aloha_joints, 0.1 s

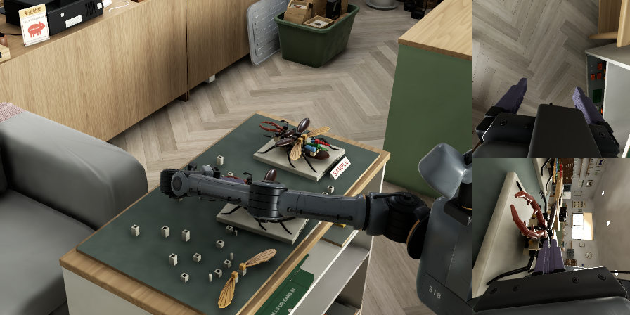R joints 94 39 117 44 4 115 20, 192 -746 953, -92 33 -19, -24 -10 97, 3. L joints 22 -10 -37 90 13 -114 26, 462 -37 707, 0 0 -100, 0 -100 0, 94. Torso joints 252. Base. Camera 1135 634 2110, -47 -70 -54, -84 55 2
[0.386, -0.181, -0.642, 1.569, 0.226, -1.994, 0.452, 1.00, 1.633, 0.680, 2.041, 0.770, 0.071, 2.009, 0.350, 0.03, 0.252, 0.000, 0.000, 0.000]

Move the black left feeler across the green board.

[0.397, -0.183, -0.642, 1.581, 0.227, -2.015, 0.453, 1.00, 1.665, 0.666, 2.006, 0.792, 0.083, 2.004, 0.340, 0.00, 0.243, 0.000, 0.000, 0.000]
